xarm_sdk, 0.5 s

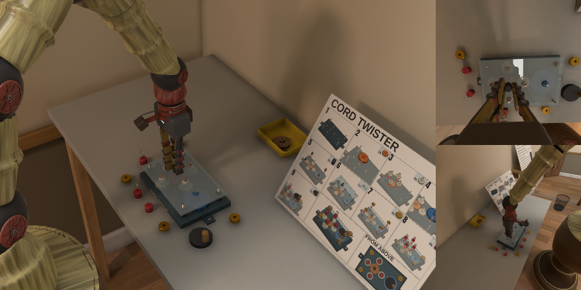R 489 264 67, 1 1 -100, 5 -100 -1, 16. Base. Camera 42 -740 1034, 38 67 -64, 87 -50 -1
arm.set_servo_cartesian([488.5, 264.2, 67.4, -179.5, -0.5, 2.7])
arm.set_gripper_position(104)
base.move(0.0, 0.0, 0.0)

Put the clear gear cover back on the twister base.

arm.set_servo_cartesian([487.6, 264.1, 66.3, -179.6, -0.5, 2.8])
arm.set_gripper_position(195)
base.move(0.1, 0.1, 0.0)
